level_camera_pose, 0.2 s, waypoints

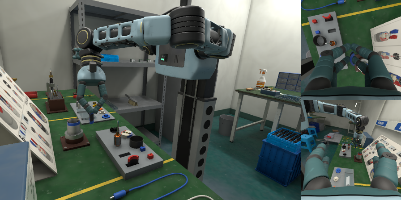R -308 35 879, 53 7 -84, -82 -20 -53, 112, tips 19 -66 131, 19 66 131, -19 66 131, -19 -66 131. L -167 178 503, 12 93 -35, -94 -1 -35, 0, tips 19 6 130, 19 -7 130, -19 -8 131, -19 9 131. Base. Camera 323, 2 26 96, 100 -6 0
R423509470553507416418480447112t500500500i500500500m500500500r500500500 L458545376512593465406499465000t500500500i500500500m500500500r500500500 B500500500

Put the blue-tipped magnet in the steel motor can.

L451545378494593464401498512000t500498499i500503499m500505498r500495498
